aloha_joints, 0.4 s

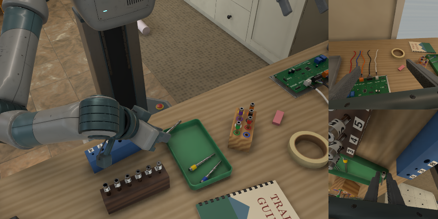R joints 54 32 -43 97 -85 97 -55, 577 -103 45, -21 58 -79, -94 -34 0, 19. L joints 49 97 -39 143 60 -48 -116, 525 392 234, 82 -18 -54, -9 -98 19, 128. Torso joints 648. Camera 1022 -307 650, -62 30 -72, 48 88 -4
[0.853, 1.699, -0.679, 2.496, 1.044, -0.842, -2.020, 1.00, 0.951, 0.565, -0.744, 1.687, -1.490, 1.688, -0.959, 0.14, 0.648]

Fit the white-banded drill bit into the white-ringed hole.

[0.853, 1.699, -0.679, 2.496, 1.044, -0.842, -2.020, 1.00, 0.927, 0.579, -0.728, 1.651, -1.470, 1.679, -1.014, 0.14, 0.648]
